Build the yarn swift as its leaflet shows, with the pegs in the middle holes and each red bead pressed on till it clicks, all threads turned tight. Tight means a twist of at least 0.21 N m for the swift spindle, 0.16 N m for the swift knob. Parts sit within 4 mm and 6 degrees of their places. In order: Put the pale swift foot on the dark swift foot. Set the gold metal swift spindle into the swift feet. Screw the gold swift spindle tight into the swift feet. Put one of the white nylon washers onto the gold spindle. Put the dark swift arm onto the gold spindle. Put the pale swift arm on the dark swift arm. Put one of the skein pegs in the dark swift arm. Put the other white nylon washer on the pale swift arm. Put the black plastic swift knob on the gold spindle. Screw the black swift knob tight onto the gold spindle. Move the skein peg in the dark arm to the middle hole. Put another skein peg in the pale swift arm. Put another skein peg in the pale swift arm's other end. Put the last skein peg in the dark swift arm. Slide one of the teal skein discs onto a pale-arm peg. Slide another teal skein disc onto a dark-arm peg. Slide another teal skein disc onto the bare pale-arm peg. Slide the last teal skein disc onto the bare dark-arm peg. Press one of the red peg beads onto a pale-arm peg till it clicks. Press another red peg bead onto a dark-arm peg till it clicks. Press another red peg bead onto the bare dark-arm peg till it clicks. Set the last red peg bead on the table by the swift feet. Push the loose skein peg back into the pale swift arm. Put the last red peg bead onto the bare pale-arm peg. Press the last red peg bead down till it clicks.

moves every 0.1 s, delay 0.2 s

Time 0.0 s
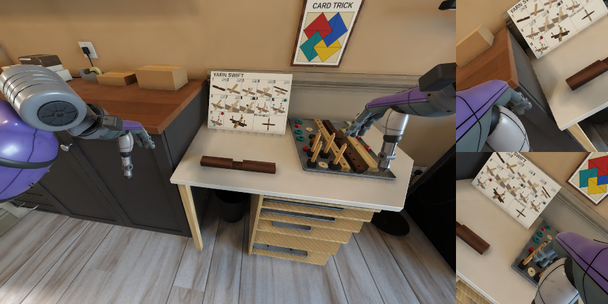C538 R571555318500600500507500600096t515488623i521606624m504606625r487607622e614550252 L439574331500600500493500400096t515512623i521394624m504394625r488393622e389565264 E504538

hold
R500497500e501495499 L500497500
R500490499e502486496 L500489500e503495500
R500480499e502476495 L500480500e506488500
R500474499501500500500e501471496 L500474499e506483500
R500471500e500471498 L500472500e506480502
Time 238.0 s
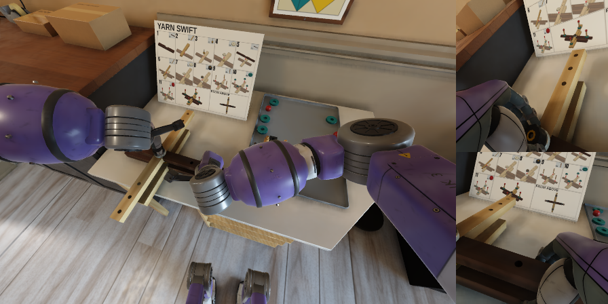C556 R475622308460591513531500595035t514522624i521572625m504572625r487568621e559562287 L445605318500600500546500411023t516472624i524435624m506433625r490459559e386536274 E507556

L500502500500549499500
L500502500500545499500t503467486r500499499
L500502500500542499500
L500502500500539499500
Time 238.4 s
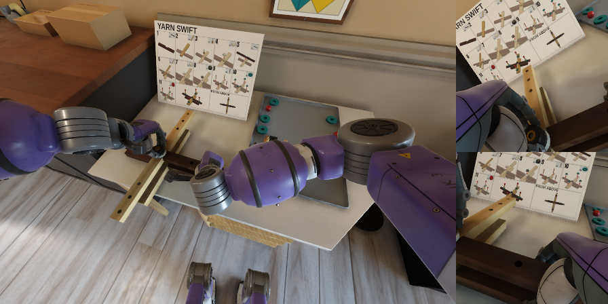C556 R475622308460591513531500595035t514522624i521572625m504572625r487568621e559562287 L445606318499600499469499405023t516472624i523435624m506433625r490458556e376534255 E507556

L500502501500533499500e500496502
L500502501500521499500
hold
hold
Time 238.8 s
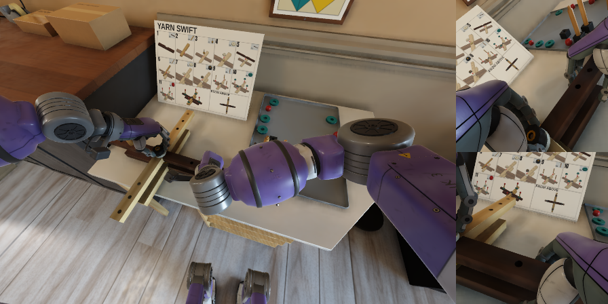C556 R475622308460591513531500595035t514522624i521572625m504572625r487568621e559562287 L444606317499600500429499430023t516472624i523435624m506433625r490457556e375533254 E507556

L501502501500501500500
L500502501500508500500
L500502502500514500500t501467486i499514495
L500502502500511499500
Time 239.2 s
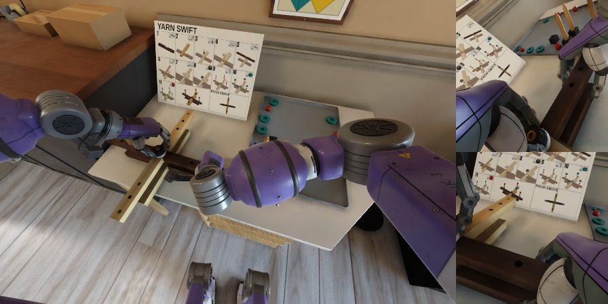C556 R475622308460591513531500595035t514522624i521572625m504572625r487568621e559562287 L444606318499600500424500435023t516473624i523435624m506434625r490457556e375533254 E507556

hold
hold
hold
L500502502499508500500
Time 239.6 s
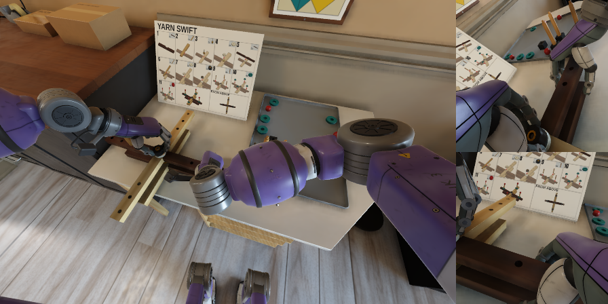C556 R475622308460591513531500595035t514522624i521572625m504572625r487568621e559562287 L444606318500600500416500446023t516473624i524435624m506434625r490457556e376533255 E507556

L501502502500514500500
L501501502500512500500
hold
hold
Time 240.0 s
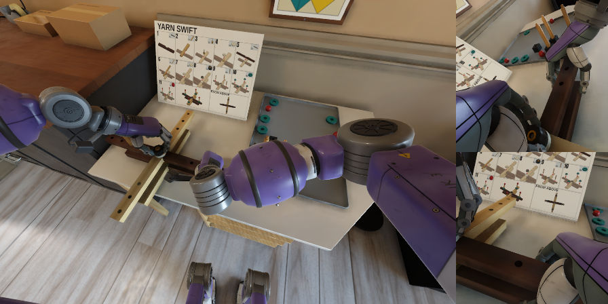C556 R475622308460591513531500595035t514522624i521572625m504572625r487568621e559562287 L444606318500600500411500454023t517473624i524435624m506434625r490457556e376533257 E507556

hold
L500502501500508500500
L500502501500514500500
L501501501500512499500t498466486i497514496m499515494
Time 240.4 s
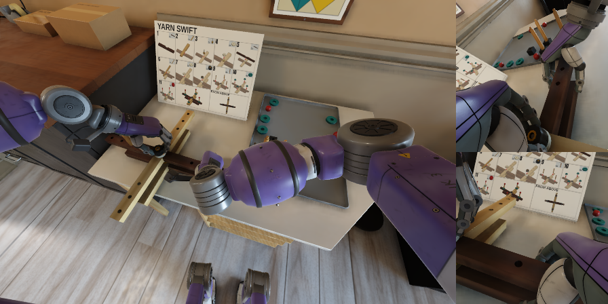C556 R475622308460591513531500595035t514522624i521572625m504572625r487568621e559562287 L444606318499600500409499458023t517473624i524435624m506434625r490457556e377533257 E507556

hold
hold
hold
L501502501500508500500e504497509
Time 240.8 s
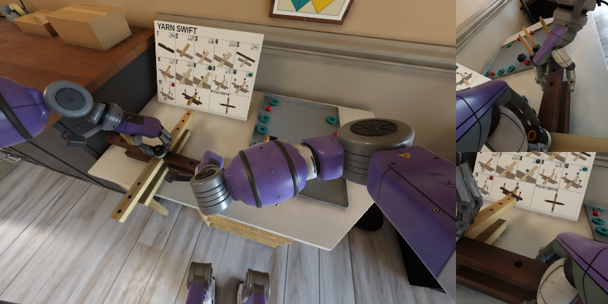C556 R475622308460591513531500595035t514522624i521572625m504572625r487568621e559562287 L444606318500600500404500471023t518473624i523434625m506435625r490457556e377533259 E507556

L501502501500514500500t496467486
L501502501500512500500
hold
hold
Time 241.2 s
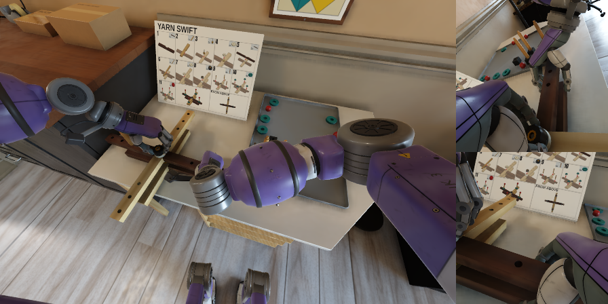C556 R475622308460591513531500595035t514522624i521572625m504572625r487568621e559562287 L444606318500600500402500480023t518473624i523434625m505435625r490457556e378532261 E507556

hold
L501502501500509500500t494467486
L501501501500515500500
L501501501500512499500
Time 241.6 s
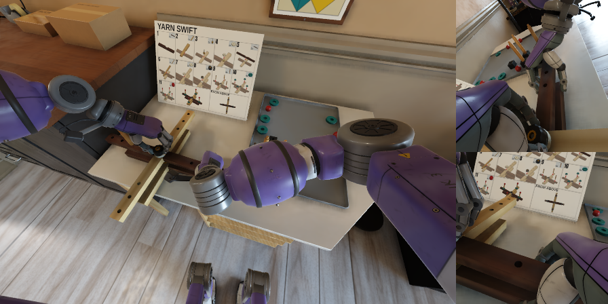C556 R475622308460591513531500595035t514522624i521572625m504572625r487568621e559562287 L444606318500600500401500484023t518473624i523434625m505435625r490457556e379532262 E507556

L501501501500506499500
hold
Lt493467486i499515495
hold
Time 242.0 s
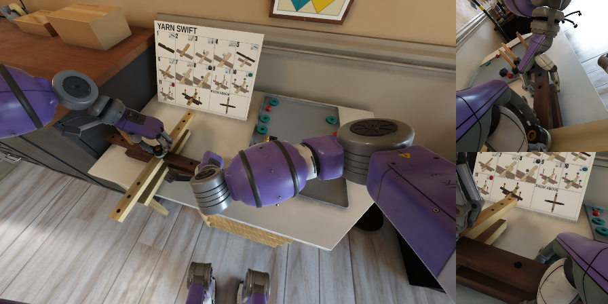C556 R475622308460591513531500595035t514522624i521572625m504572625r487568621e559562287 L444606318500600500400500498023t518473624i523434625m505435625r490457556e380533264 E507556

L501501501500504500500t492468486
L501501501500508500500
hold
hold
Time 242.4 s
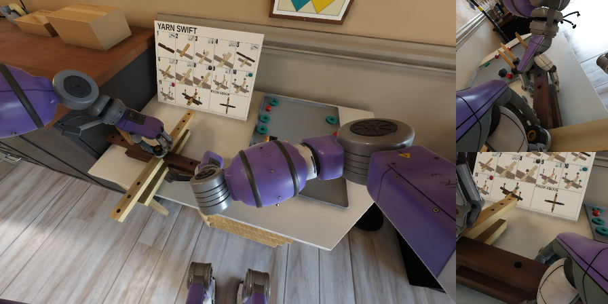C556 R475622308460591513531500595035t514522624i521572625m504572625r487568621e559562287 L444606318500600500400500499023t517473624i523434625m505434625r490457556e380533265 E507556

hold
L501501501500505500500t491468486i499514495
L501501501500509500500
hold
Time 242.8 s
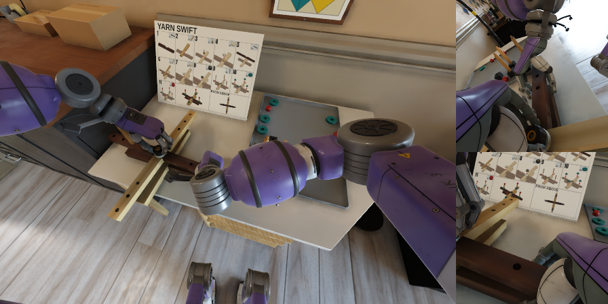C556 R475622308460591513531500595035t514522624i521572625m504572625r487568621e559562287 L444606318500600500400500504023t517473624i523434625m505434625r490457556e381533266 E507556

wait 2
Rt499511498i500493499m500497500r501499500 Lt495483495i499507498m501508497
Rt500499500i500499500m500499500r500499500 L501500501t501500500i500501500m500501500
Ri500501500m500501500r500501500 Lt500501500i500499500m500499500
R500499500t500499500i500502500m500502500r500502500 Lt499501500i500498500m500498500
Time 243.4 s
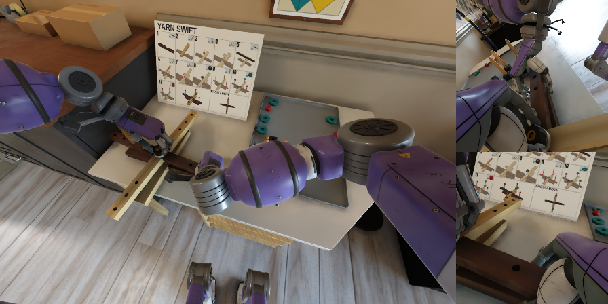C556 R475622308460591513531500595035t514522624i521572625m504573625r487568621e559562287 L444606318500600500401500511024t517473624i524434625m505434625r490457556e381533267 E507556

R500494500t500499500i500502500m500503500r500503500 Lt498501500i500498500m500497500
R500488500t500498500i500502500m500503500r500504500 Lt498502500i500497500m500497500
R500479500t500492500i500507500m500508500r501509500 L501498501t497506500i500494500m500494500r500501504
R500472501m500506500r500513500 L500495501t496506500r500501505
